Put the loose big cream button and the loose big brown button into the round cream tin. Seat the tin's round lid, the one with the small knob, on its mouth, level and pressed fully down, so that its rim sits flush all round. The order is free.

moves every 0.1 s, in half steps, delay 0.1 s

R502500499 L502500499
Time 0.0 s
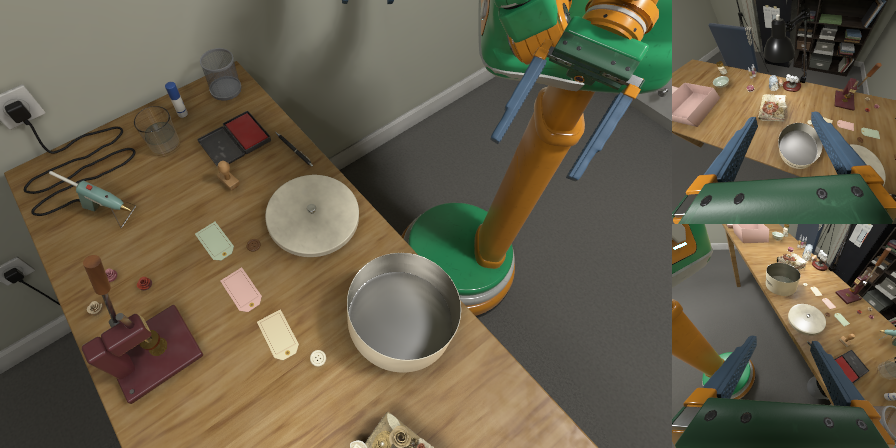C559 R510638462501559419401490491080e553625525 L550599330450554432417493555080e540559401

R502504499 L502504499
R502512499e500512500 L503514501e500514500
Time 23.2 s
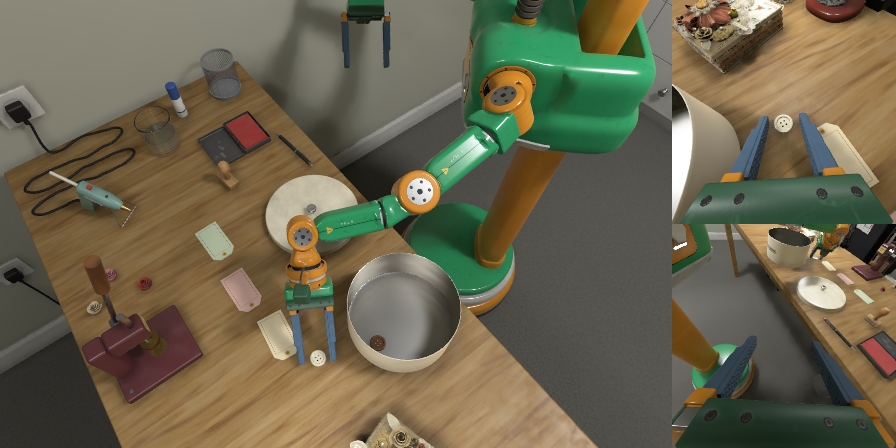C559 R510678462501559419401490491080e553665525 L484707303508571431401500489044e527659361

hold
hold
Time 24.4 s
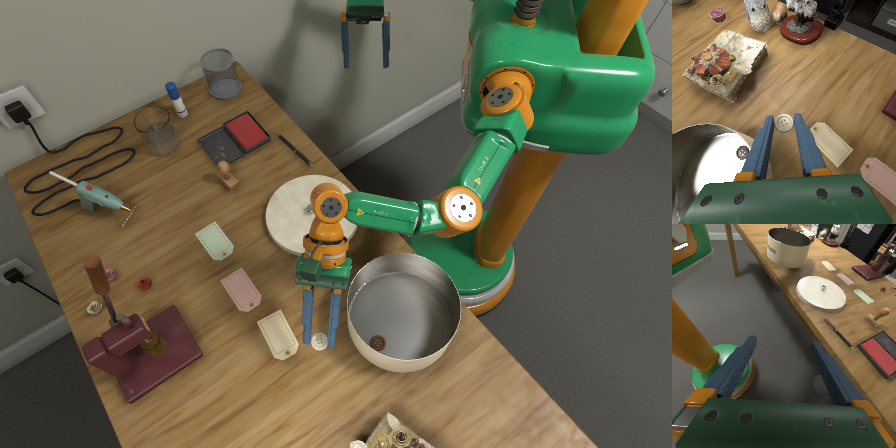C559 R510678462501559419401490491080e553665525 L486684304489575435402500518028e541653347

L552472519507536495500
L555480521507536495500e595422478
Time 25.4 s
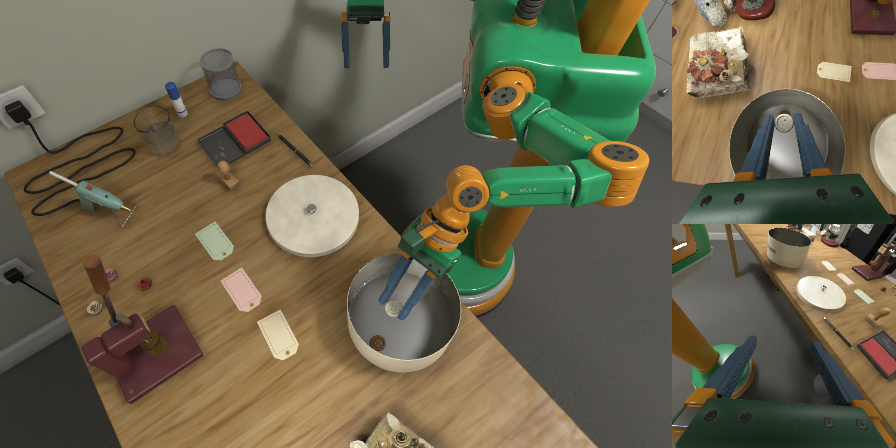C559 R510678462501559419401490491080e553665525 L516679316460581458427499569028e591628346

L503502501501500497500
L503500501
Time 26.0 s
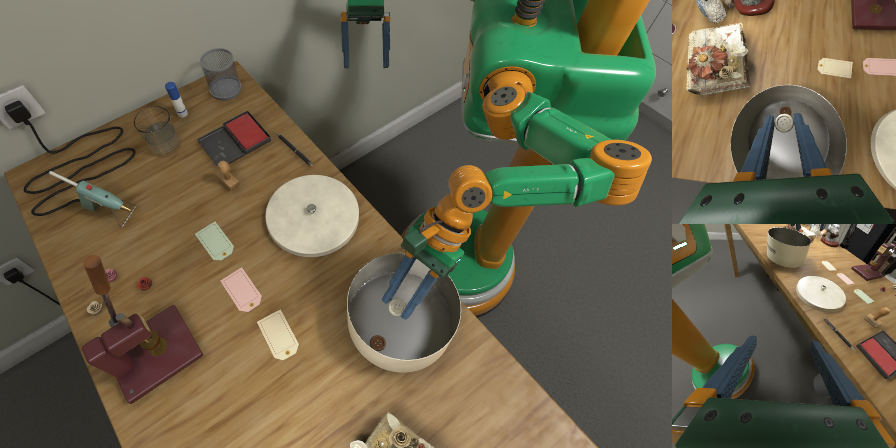C559 R510678462501559419401490491080e553665525 L517679317461582459427500569028e592628347

L501548502
L501568502
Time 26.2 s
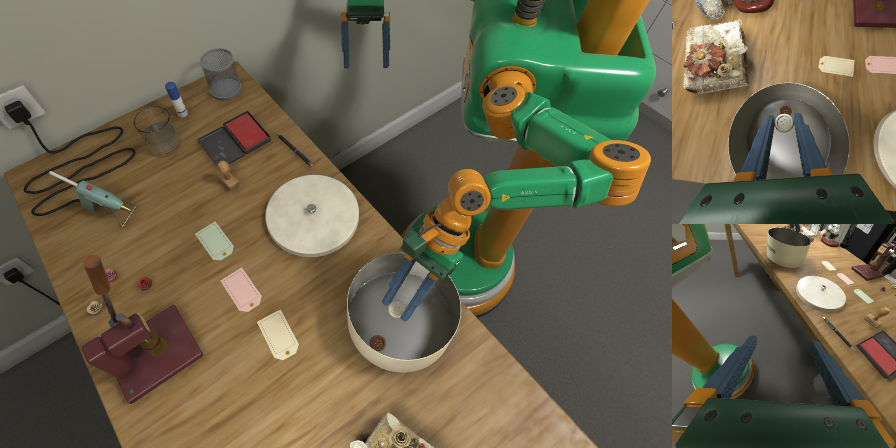C559 R510678462501559419401490491080e553665525 L517682316461582459427500569028e592628346

L502580504
L502576504e488524488
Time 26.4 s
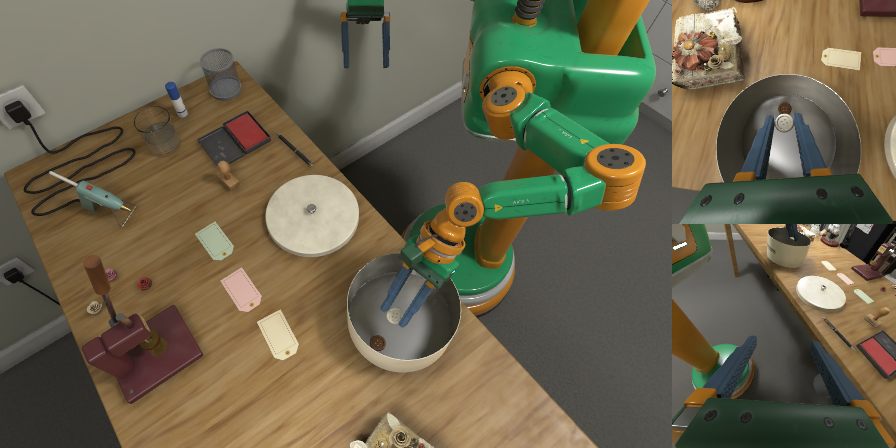C559 R510678462501559419401490491080e553665525 L517691316461582458427500569028e591630346

L502562504
L502542504
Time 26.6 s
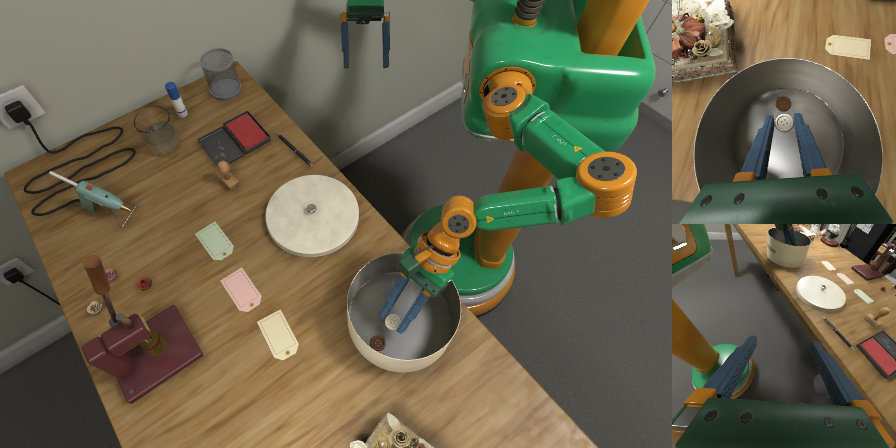C559 R510678462501559419401490491080e553665525 L517699316461582458427500569028e589632344

L502526504500500500515
L502512504
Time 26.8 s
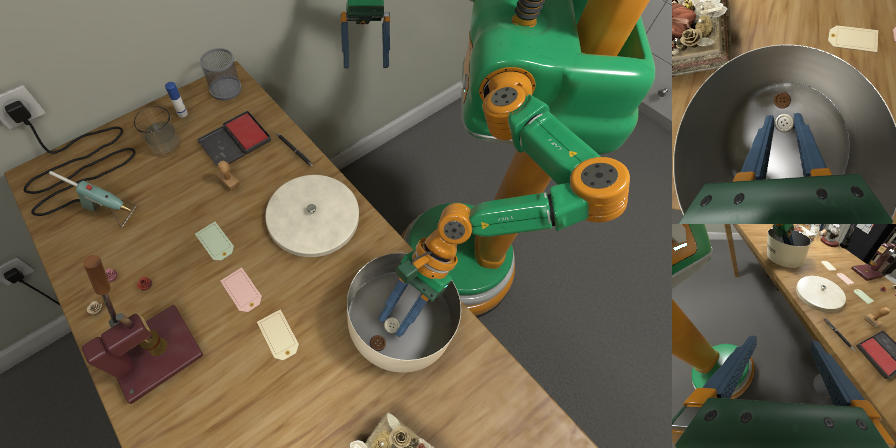C559 R510678462501559419401490491080e553665525 L517703317461582458427500569029e588634343

hold
hold
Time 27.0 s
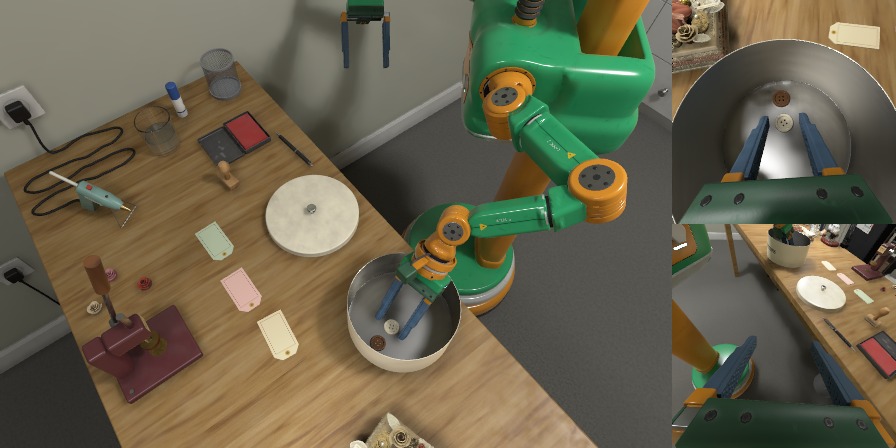C559 R510678462501559419401490491080e553665525 L517704317461582458427500569043e587634343

hold
hold
L501470502500502500500
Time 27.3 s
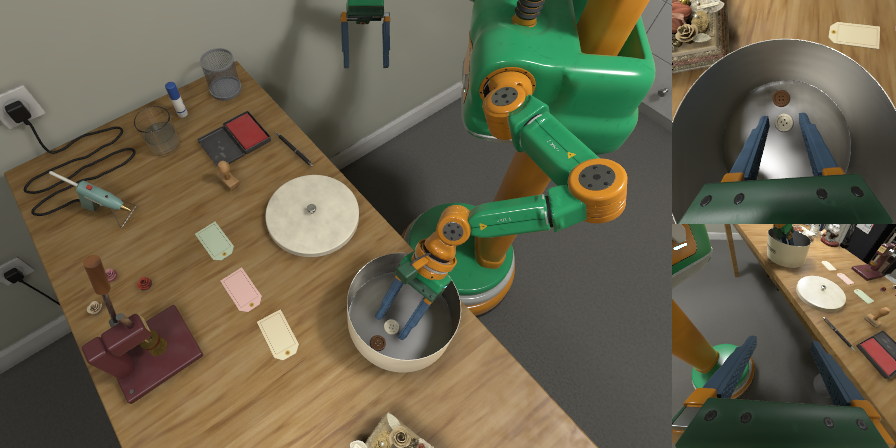C559 R510678462501559419401490491080e553665525 L517704317461582459427500569043e587634343

L501440506500504500500
L495420518498510501500e521480513
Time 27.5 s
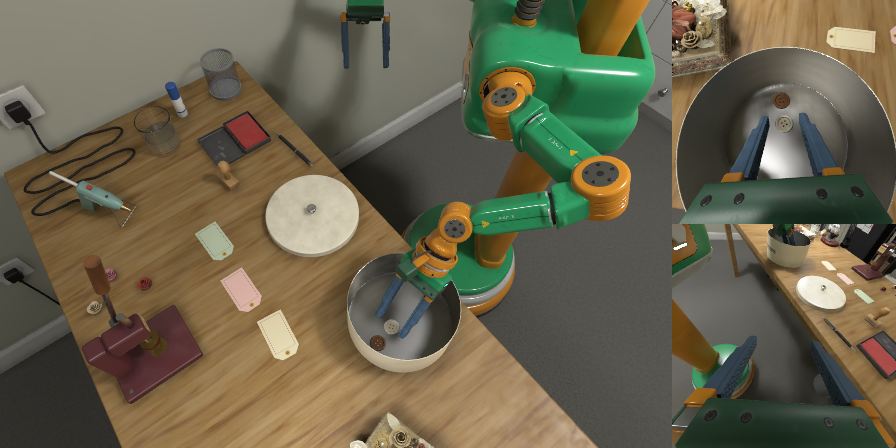C559 R510678462501559419401490491080e553665525 L517700317461582459428500569043e588633344

L484410529499518503500e516486511
L471418548499522503500
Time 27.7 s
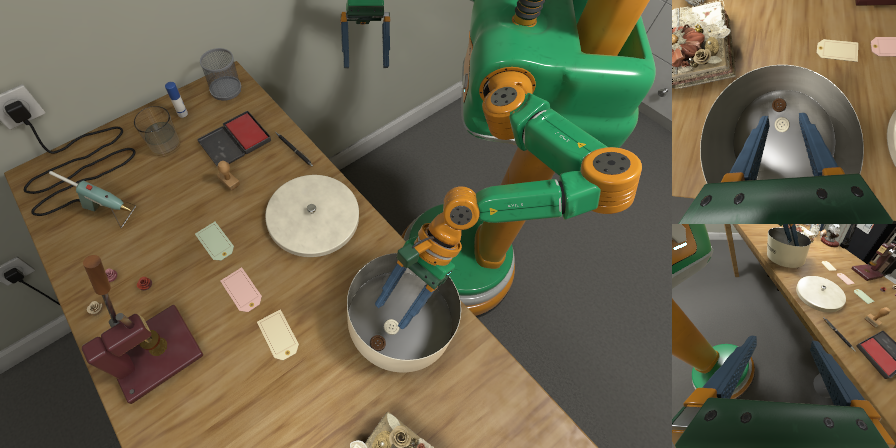C559 R510678462501559419401490491080e553665525 L516691319458582460431500573043e590631345

L459434566499526503500
L452454580499528503500
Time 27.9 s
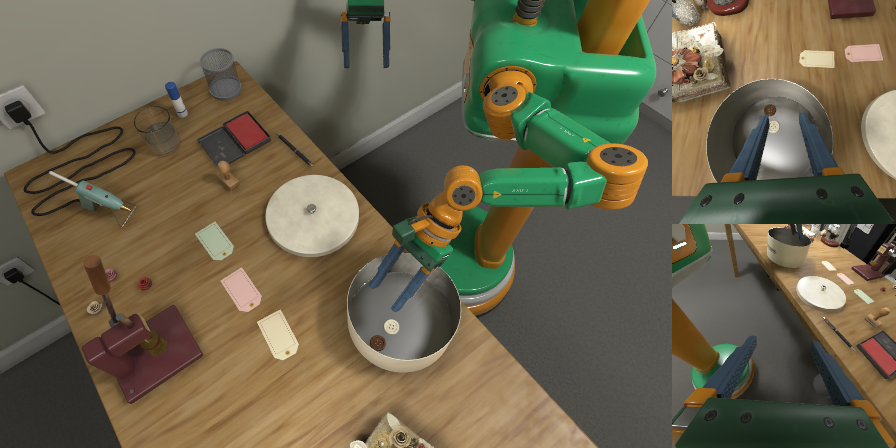C559 R510678462501559419401490491080e553665525 L512682325455581464438500578043e591629346

L448474589499530503500
L446492594499530503500
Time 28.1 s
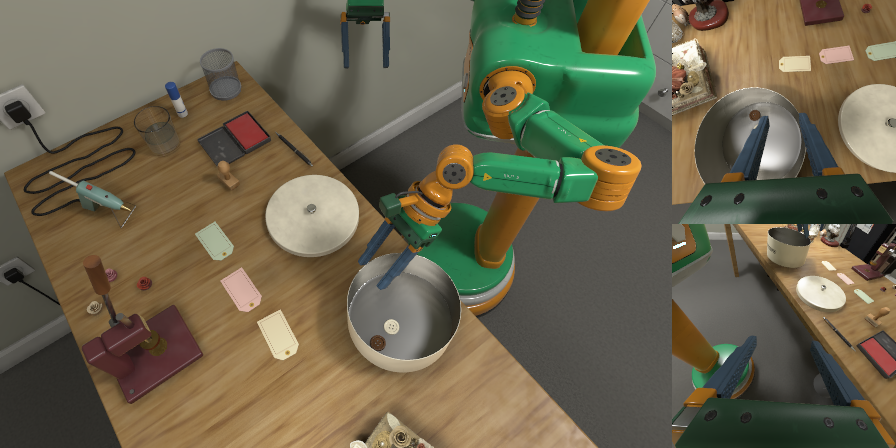C559 R510678462501559419401490491080e553665525 L506678334451581469446500584043e588629345

L446506594500530504500
L446514596500530504500
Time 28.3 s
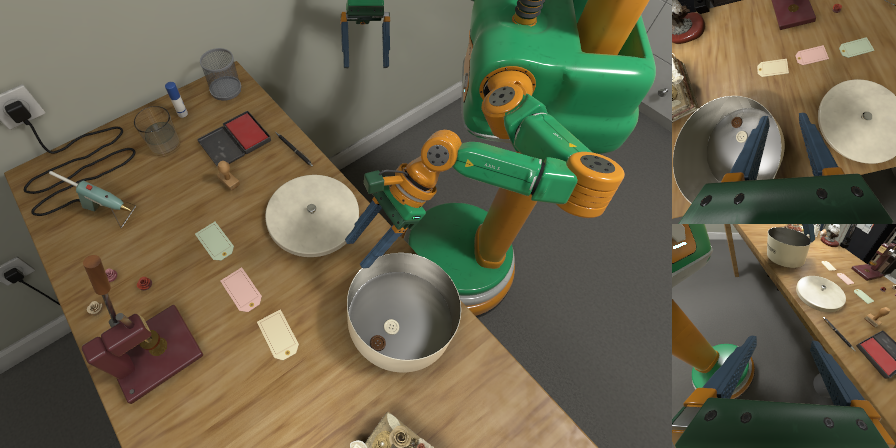C559 R510678462501559419401490491080e553665525 L500678344447581473456501590043e581629342

L446518596500530504500
L446522596502528504500
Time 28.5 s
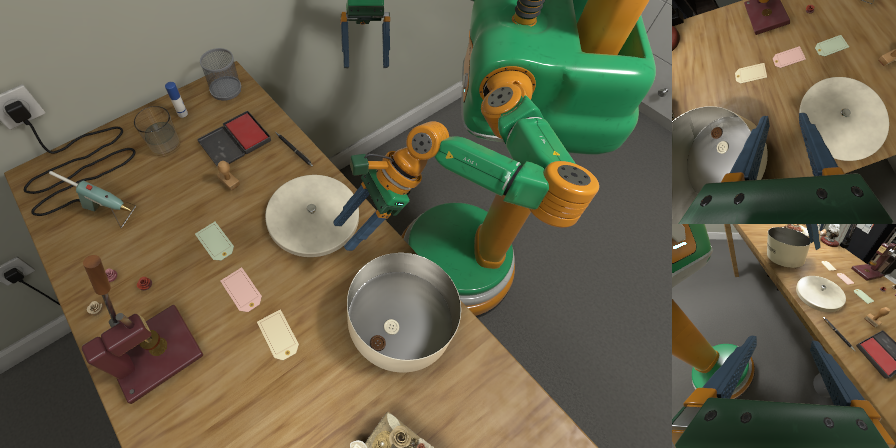C559 R510678462501559419401490491080e553665525 L496679352445580477463501593043e574632340

L447528593502526504500
L448536591502524504500
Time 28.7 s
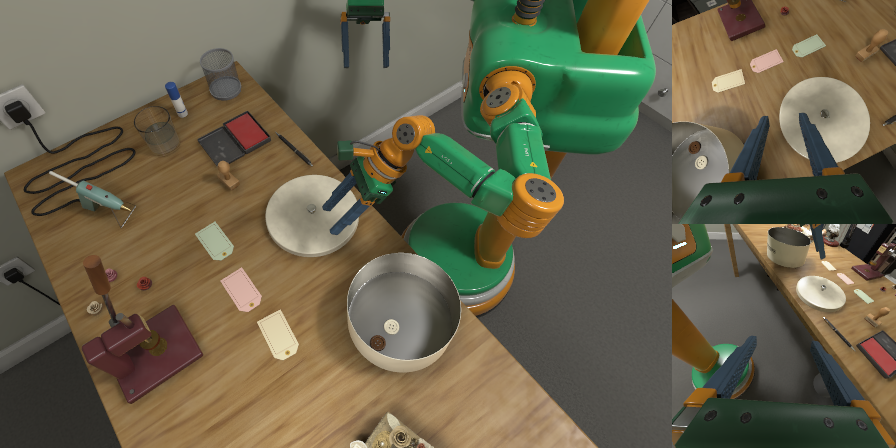C559 R510678462501559419401490491080e553665525 L488683364442580485475500597043e564637339

L454542584502520504500
L468546562
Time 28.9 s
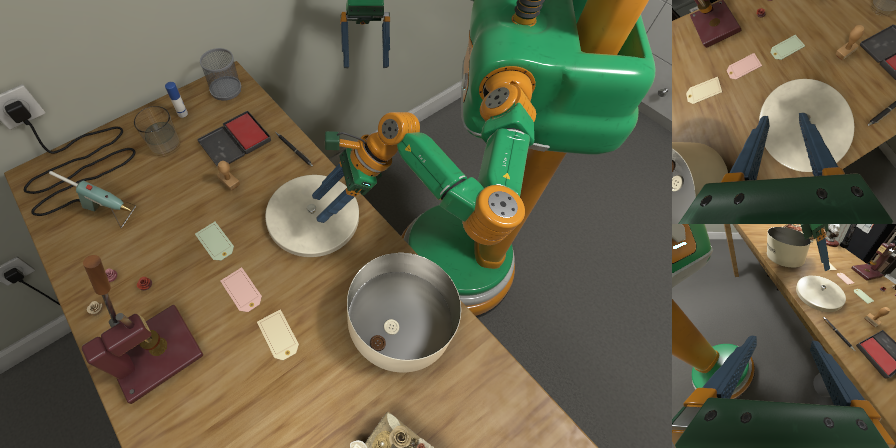C559 R510678462501559419401490491080e553665525 L482687373440580489483500599043e553646341

L482546539
L493528518501502502500
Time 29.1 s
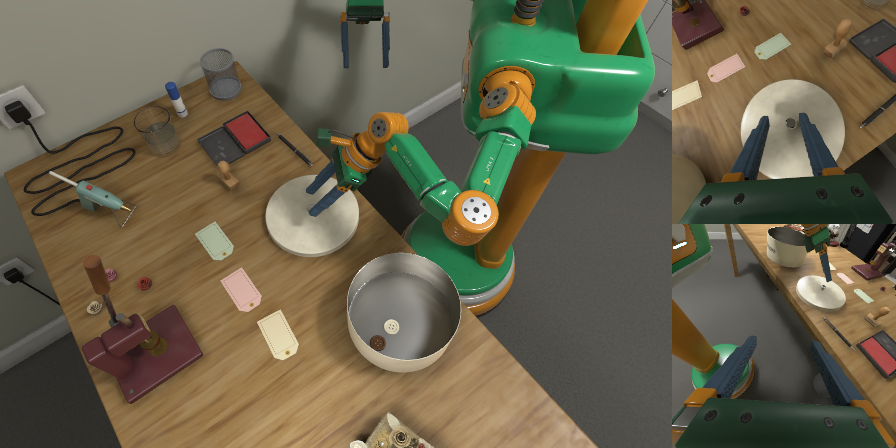C559 R510678462501559419401490491080e553665525 L479693379440579491485500599043e547653344

L499510507
hold
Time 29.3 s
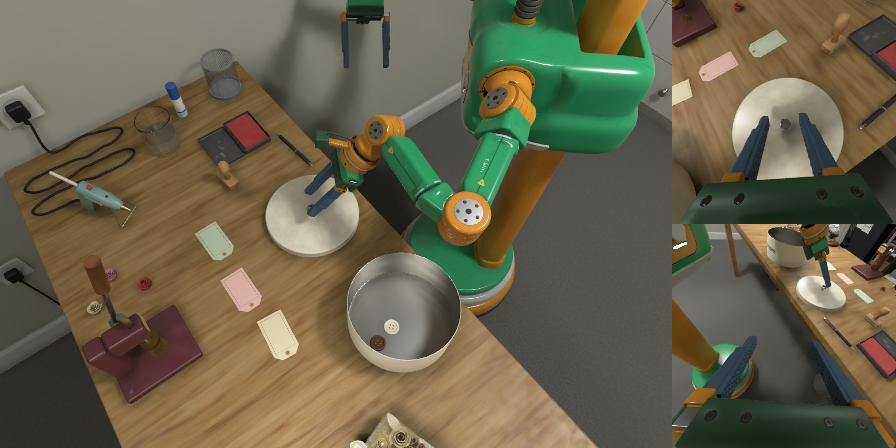C559 R510678462501559419401490491080e553665525 L478695380440579491486500599043e545655345

hold
L503518503
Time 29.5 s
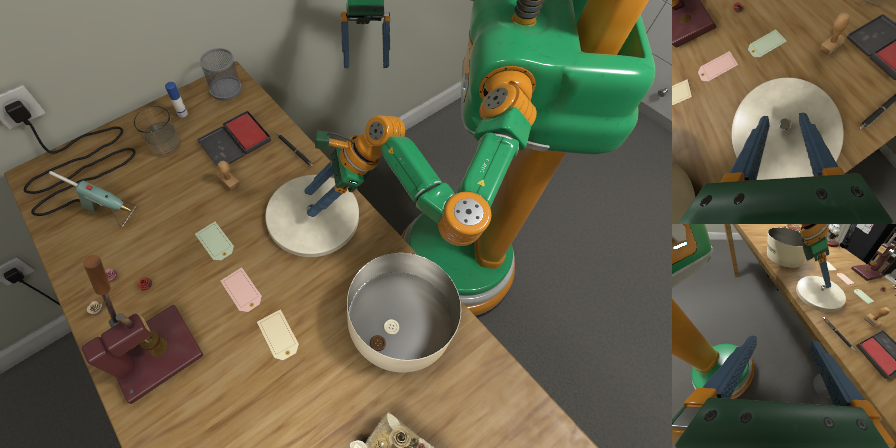C559 R510678462501559419401490491080e553665525 L478695380439579492486500599043e545655345

L505534502
L505532502
